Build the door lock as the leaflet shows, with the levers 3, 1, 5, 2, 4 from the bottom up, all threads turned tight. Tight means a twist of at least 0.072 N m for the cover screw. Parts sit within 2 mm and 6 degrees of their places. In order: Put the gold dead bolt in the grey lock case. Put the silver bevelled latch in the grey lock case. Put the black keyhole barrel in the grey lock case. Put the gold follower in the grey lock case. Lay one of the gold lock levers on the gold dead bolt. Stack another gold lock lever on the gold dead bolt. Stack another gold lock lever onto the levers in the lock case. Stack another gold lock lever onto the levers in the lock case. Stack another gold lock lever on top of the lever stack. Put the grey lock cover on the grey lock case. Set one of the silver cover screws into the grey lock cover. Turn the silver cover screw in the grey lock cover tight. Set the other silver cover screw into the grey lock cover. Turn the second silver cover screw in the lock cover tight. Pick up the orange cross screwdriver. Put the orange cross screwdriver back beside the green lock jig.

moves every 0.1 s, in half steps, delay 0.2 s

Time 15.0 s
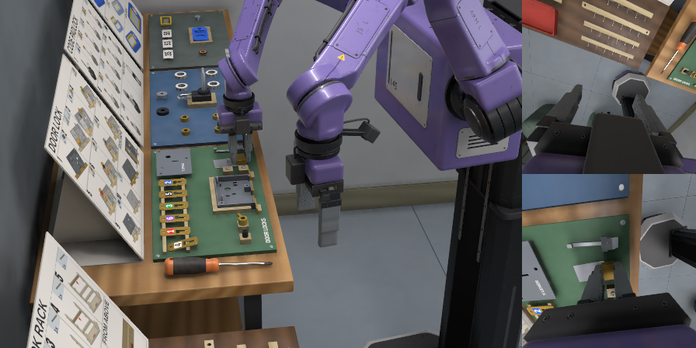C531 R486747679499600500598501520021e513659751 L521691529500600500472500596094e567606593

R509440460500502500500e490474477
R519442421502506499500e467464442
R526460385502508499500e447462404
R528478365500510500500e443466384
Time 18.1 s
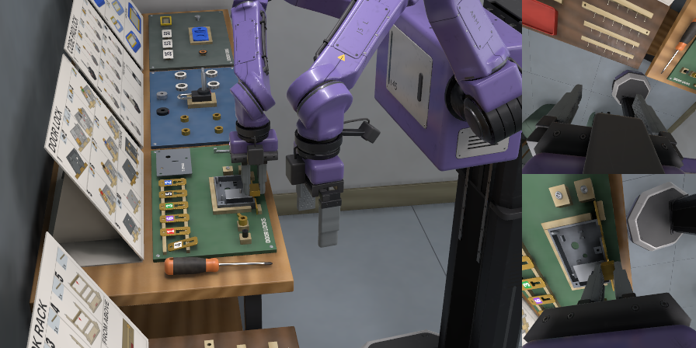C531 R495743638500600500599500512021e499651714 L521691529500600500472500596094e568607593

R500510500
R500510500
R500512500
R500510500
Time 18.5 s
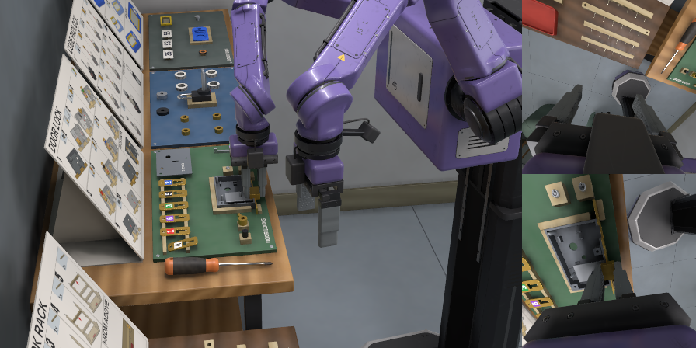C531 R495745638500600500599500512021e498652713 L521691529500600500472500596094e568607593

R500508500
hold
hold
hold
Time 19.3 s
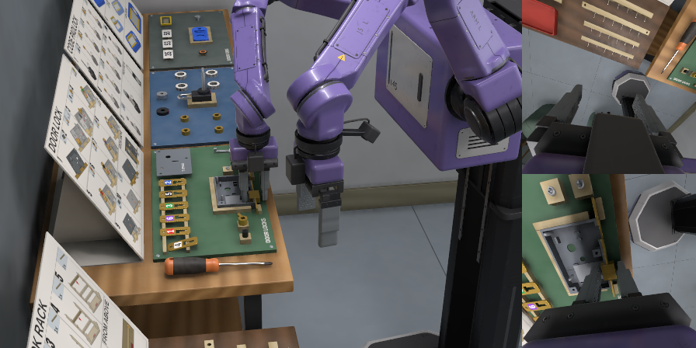C531 R495747638499600500599500512029e498653712 L521691529500600500472500596094e568607593

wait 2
R500476500e502494512
R499454508499506498500
R490438539494530499500
R480446575490556500500
R472464599486580501500e540476621
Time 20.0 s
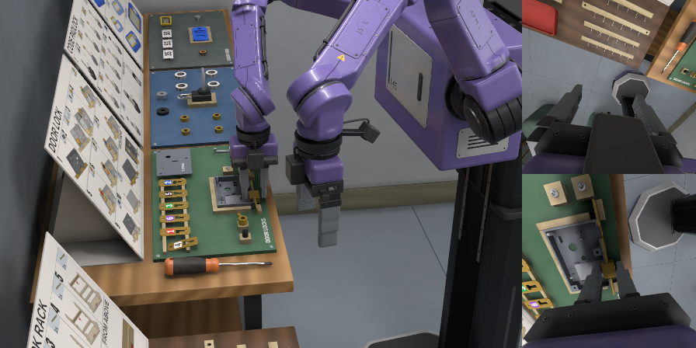C531 R495744638500600500599500512028e498652714 L521691529500600500472500596094e567606593

R471482605484590502508e546490622
R471494602485596504500e550500614
R472498596487596506500e553502601
R472500594488596507500e555506592
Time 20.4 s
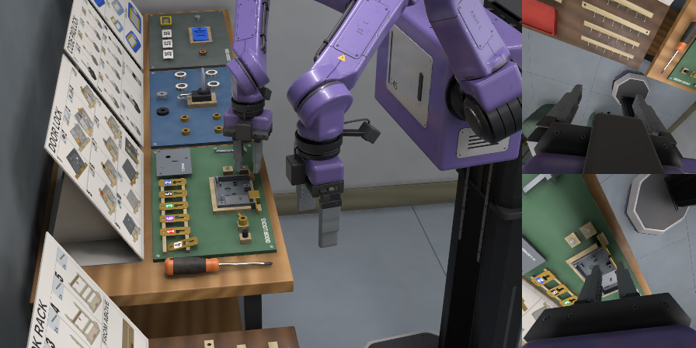C531 R491736652497600493596501473030e504648732 L521691529500600500472500596094e567606593

R471500595489596509500e557512585
R469500602492596512500e562520584
R468502607493594513500e565530581
R471510605494584512500
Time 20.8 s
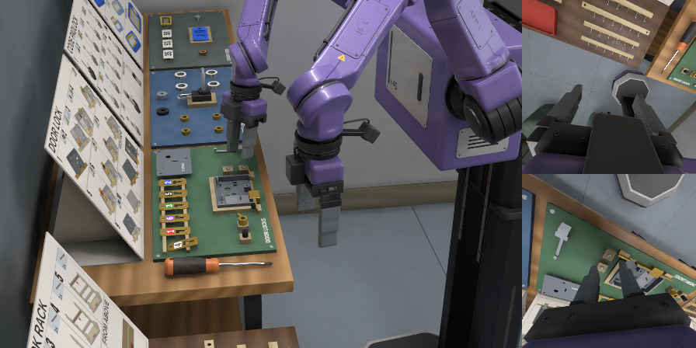C531 R486736669488599489567500425036e514649749 L521691529500600500472500596094e567606593

R475518591496568511500
R483526562501544507500
R491528533501524504500
R496522511
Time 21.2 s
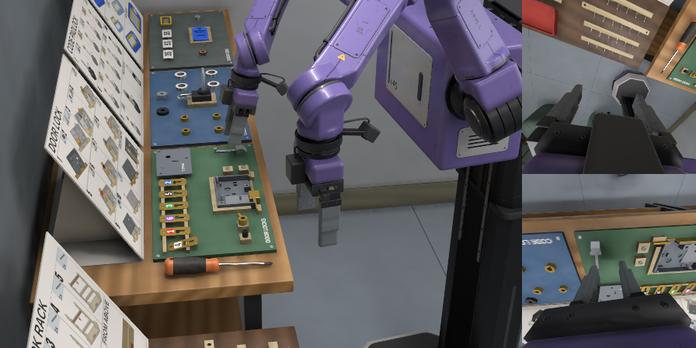C531 R481737686476597493522498403036e525655762 L521691529500600500472500596094e567606593

R498512501501504502500
hold
hold
hold
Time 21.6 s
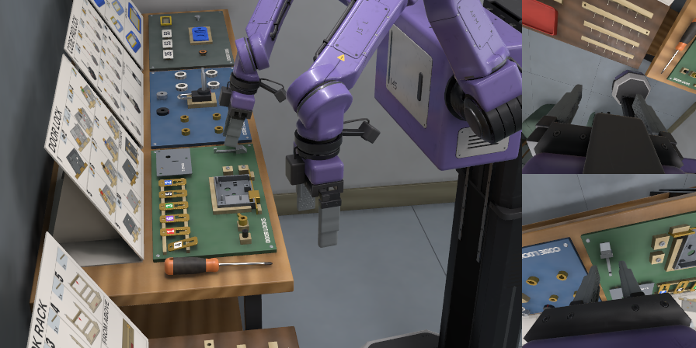C531 R480741690474596496512499401036e526656763 L521691529500600500472500596094e567606593

hold
hold
R498506501502504499480
R497514502502506499500
R497522502
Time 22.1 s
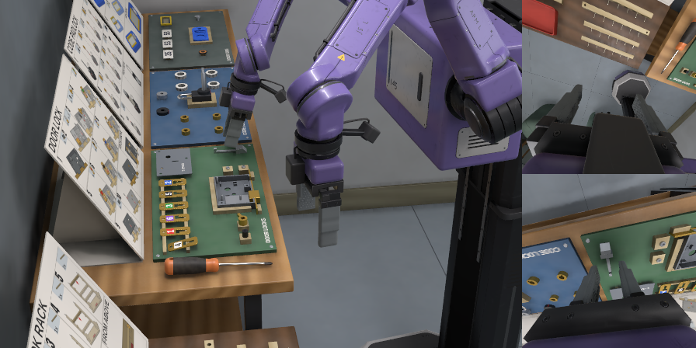C531 R480741690474596497511499401036e526656763 L521691529500600500472500596094e567606593

R498524501499504498500
R500522500
R500518500
R500512500
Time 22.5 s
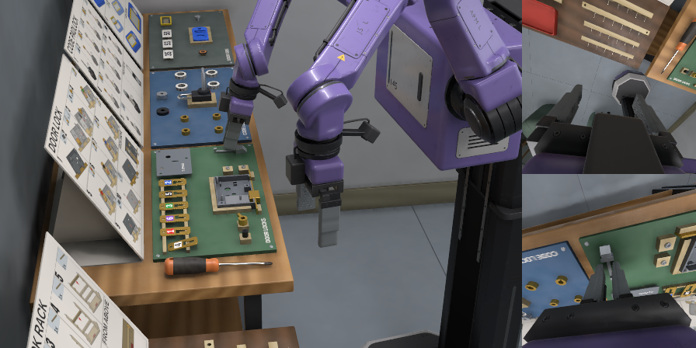C531 R479745690474597498508500400016e524656761 L521691529500600500472500596094e567606593

R500508500
hold
hold
hold
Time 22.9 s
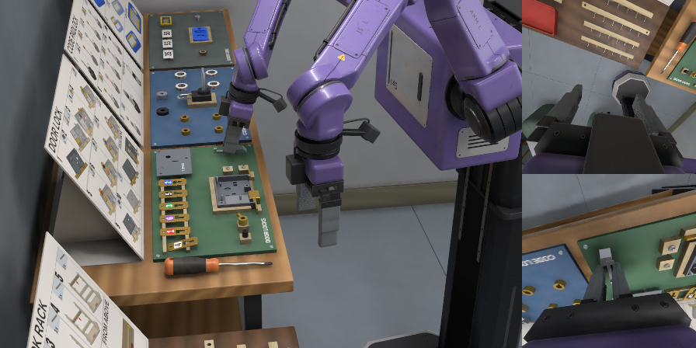C531 R479747690475597498508500400016e523656761 L521691529500600500472500596094e567606593

R500500500500500500484
hold
hold
hold
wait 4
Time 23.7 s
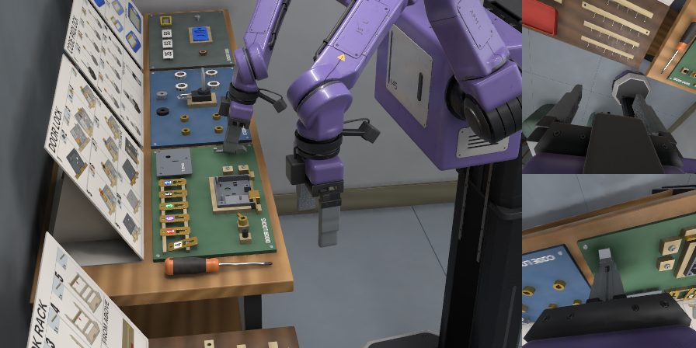C531 R479747690475597498508500400005e523656760 L521691529500600500472500596094e567606593

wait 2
R500480500
R501460494
R507442467e494476487
R512440434500498500500e468456454
R516456398503496500500e438440416
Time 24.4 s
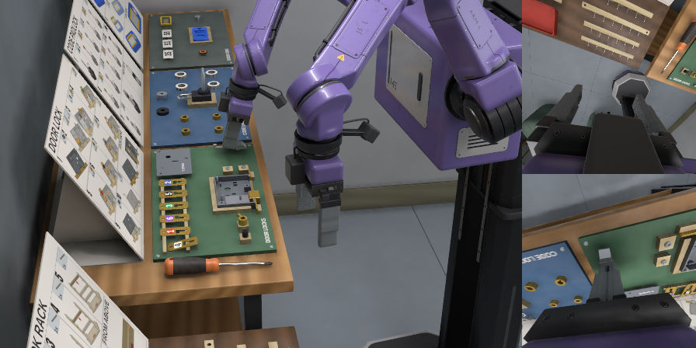C531 R479743690475597497508499400005e524655761 L521691529500600500472500596094e567606593

R517474377e426440391
R519494370500494500500
R520500374
R518504394497494500500
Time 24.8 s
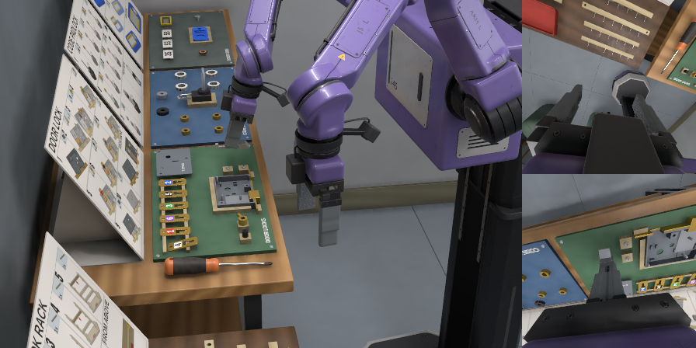C531 R481736673474597499509501400005e515647750 L521691529500600500472500596094e568607593

R516508414e466492415
R510516446e476504445
R505520471e484512467
R501518489e492510486
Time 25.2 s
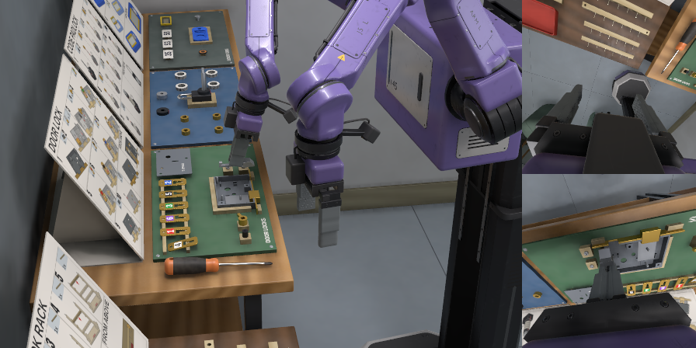C531 R484737655474597498512501401005e506641730 L521691529500600500472500596094e567606593

R500514497
R500508500
hold
R500502500
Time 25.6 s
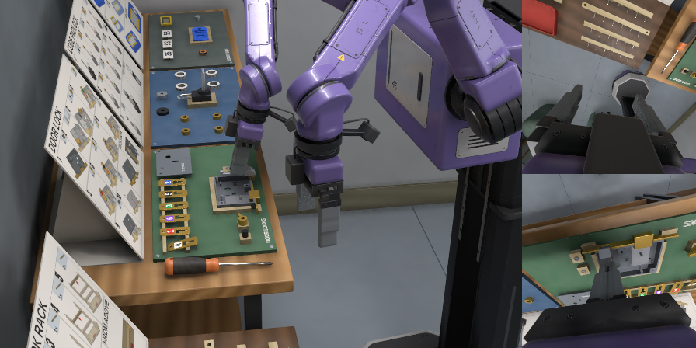C531 R485740653475597497512500401005e504643726 L521691529500600500472500596094e567606593

hold
hold
hold
hold
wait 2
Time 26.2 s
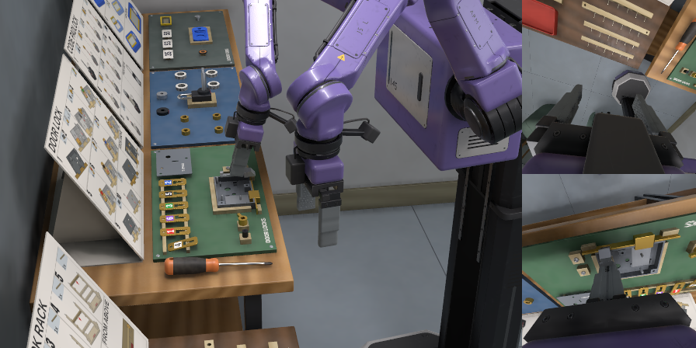C531 R485740653475597497512500401005e504643726 L521691529500600500472500596094e567606593

R500502500
R501504502
R501508502
R501510502
R501510502
R500512500
R500512500
